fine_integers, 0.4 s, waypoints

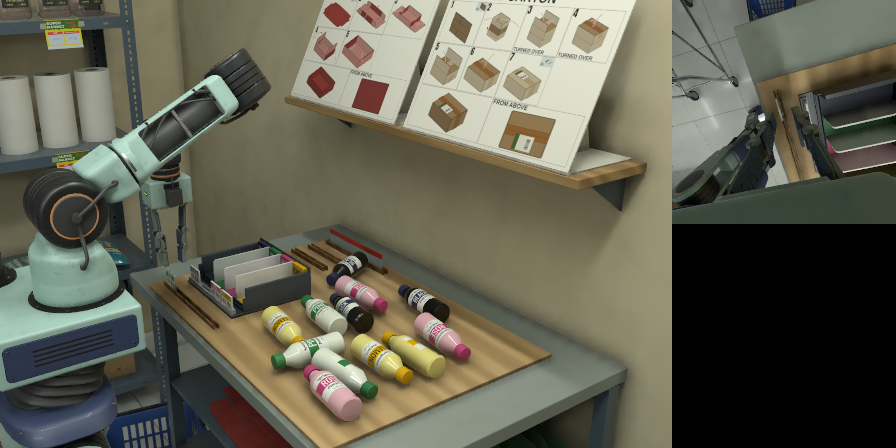R 327 349 95, 0 0 -100, 100 0 0, 30. Base. Camera -231 -1136 726, 53 78 -34, 83 -56 -1
32686,34924,9469,22170,22199,21,3000,0,0,0

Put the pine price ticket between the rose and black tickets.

31746,35320,8669,22239,22223,142,3000,7,-9,-3
